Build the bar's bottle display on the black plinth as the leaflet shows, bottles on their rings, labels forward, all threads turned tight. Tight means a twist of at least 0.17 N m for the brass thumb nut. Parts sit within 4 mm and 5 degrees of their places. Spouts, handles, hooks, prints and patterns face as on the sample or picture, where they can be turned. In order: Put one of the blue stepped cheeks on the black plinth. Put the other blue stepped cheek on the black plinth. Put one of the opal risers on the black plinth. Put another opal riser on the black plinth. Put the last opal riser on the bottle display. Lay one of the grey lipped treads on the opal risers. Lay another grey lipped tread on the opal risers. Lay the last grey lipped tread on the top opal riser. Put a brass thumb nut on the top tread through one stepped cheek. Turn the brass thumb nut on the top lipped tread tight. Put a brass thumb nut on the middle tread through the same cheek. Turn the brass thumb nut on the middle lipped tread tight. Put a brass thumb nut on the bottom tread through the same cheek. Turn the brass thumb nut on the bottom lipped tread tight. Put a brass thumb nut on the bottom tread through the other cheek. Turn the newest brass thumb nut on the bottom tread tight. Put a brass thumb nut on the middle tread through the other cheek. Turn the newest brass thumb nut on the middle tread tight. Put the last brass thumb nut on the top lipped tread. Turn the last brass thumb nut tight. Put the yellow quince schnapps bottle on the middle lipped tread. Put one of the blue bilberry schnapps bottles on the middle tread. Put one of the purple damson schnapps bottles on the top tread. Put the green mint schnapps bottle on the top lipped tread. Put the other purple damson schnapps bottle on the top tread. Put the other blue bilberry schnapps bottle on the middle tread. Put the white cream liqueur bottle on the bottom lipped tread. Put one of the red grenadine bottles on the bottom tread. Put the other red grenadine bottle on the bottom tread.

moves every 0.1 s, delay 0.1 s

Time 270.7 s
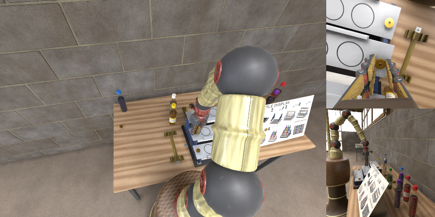C551 R552703368500600500408500462022e544547309

hold
R500498498500502500500
hold
R500498498500500500511
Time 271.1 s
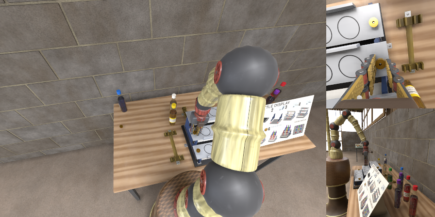C551 R552703368500600500400500493022e544547308

hold
hold
hold
hold
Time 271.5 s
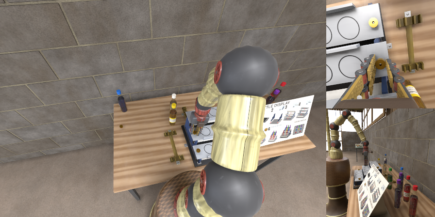C551 R552703368500600500400500494026e544547309

hold
R499498499500496500500
R499498499500475499500
R500498499500453499500
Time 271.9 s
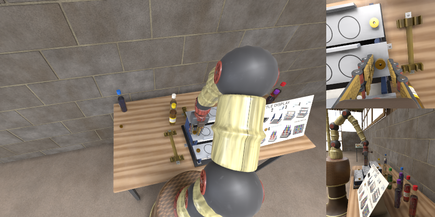C551 R552702368500600500401500487033e543547309

R500499498500441500500
R500499498500439500500
R500499498500439500500
R500498498500439500500
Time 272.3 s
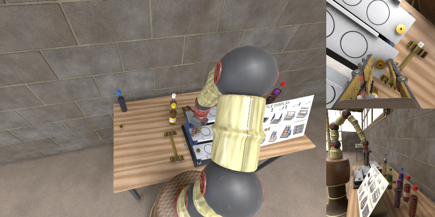C551 R552703368501600500444500417033e543547309

R500498498500438500500
R500498499500438500500
R500498499500439500500
R501498499500439500500
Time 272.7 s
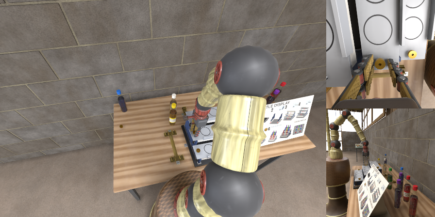C551 R552702368500600500530500405033e543547308

R501499499500439499500
R500499499500439499500
R500499499499439500500
R500498499499439500500
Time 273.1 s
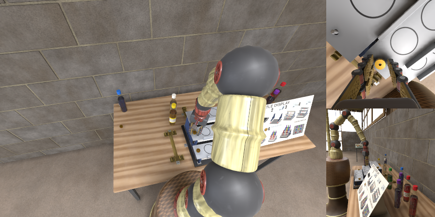C551 R552703368500600500593500464033e544547308

R500498499500439500500
R500498499500438500500
R500498499500438500500
R500499500500439500500
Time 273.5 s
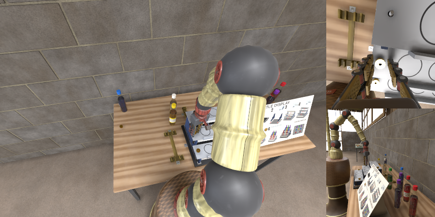C551 R552702368500600499586500551033e544547309

R500499499500439500500
R499499499500439500500
R499498499501439500500
R499498499501443500479
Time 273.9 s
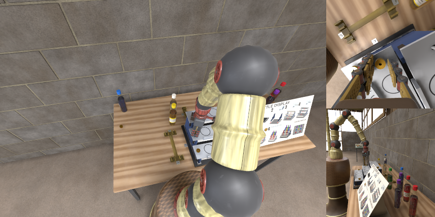C551 R552703368500600499514501599033e544547309

R500498499500464499500
R500498499500486499500
hold
hold
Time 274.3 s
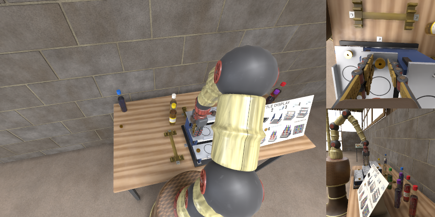C551 R552702368501600500471500596030e543547309

hold
hold
hold
hold
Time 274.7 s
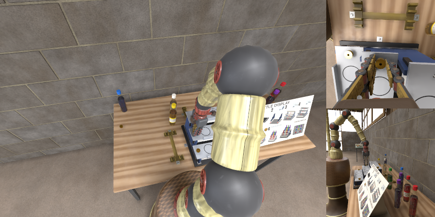C551 R552702368501600500471500596023e543547309

hold
R499499499500504500500
R500499499500525500500
R500499499501548501500
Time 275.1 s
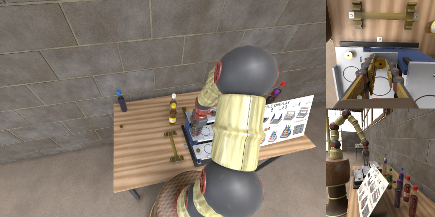C551 R552702368501600500477500597022e543547309

R500499499501559500500
R500499499501561500500
R500499499501561500500
R500499499501562500500
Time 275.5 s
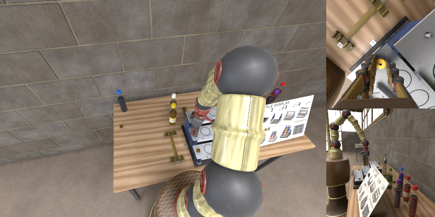C551 R552703368501600499557500582022e544547309

R500499499501562500500
R501499499501561500500
R501499499501561500500
R501499499501561500500
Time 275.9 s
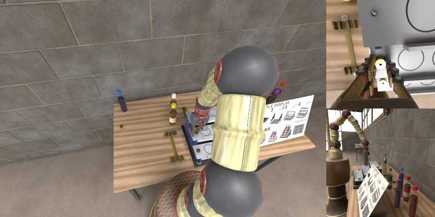C551 R552703368500600499600500506022e544547309

R501499498501561500500
R501499498501562500500
R500499498501562500500
R500499498501561500500
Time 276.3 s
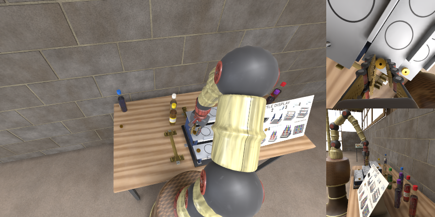C551 R552703368500600500567500425022e544547308

R500499498501561500500
R500499498500562500500
R500499498500562500500
R500499498500562500500
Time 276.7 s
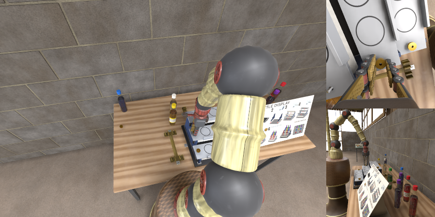C551 R552703368500600500484500401022e544547308

R500499498500562500500
R500499498500563500500
R500498498500564500500
R500498498500561500500
